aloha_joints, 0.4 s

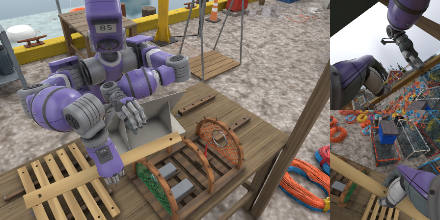R joints 142 38 -94 54 102 -99 28, 583 -263 389, -45 18 -88, 88 -8 -47, 31, tips 15 21 124, 21 67 125, 4 67 125, -12 66 122. L joints 132 0 -95 112 4 -106 95, 522 -146 422, 88 -5 -46, -46 7 -88, 28, tips 15 -25 124, 21 -68 126, 4 -69 125, -13 -69 122. Torso joints 411. Base. Camera 1006 -425 962, -59 49 -64, 62 78 2
[2.296, -0.001, -1.664, 1.947, 0.072, -1.859, 1.660, 0.29, 0.015, -0.025, 0.124, 0.021, -0.068, 0.126, 0.004, -0.069, 0.125, -0.013, -0.069, 0.122, 2.487, 0.656, -1.645, 0.947, 1.783, -1.726, 0.483, 0.32, 0.015, 0.021, 0.124, 0.021, 0.067, 0.125, 0.004, 0.067, 0.125, -0.012, 0.066, 0.122, 0.411, 0.000, 0.000, 0.000]

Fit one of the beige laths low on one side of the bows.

[2.301, 0.008, -1.692, 1.921, 0.067, -1.816, 1.683, 0.30, 0.015, -0.025, 0.124, 0.021, -0.069, 0.126, 0.004, -0.068, 0.124, -0.013, -0.069, 0.122, 2.491, 0.652, -1.644, 0.940, 1.784, -1.730, 0.480, 0.17, 0.015, 0.038, 0.120, 0.020, 0.058, 0.123, 0.004, 0.063, 0.123, -0.013, 0.063, 0.121, 0.410, 0.000, 0.000, 0.000]
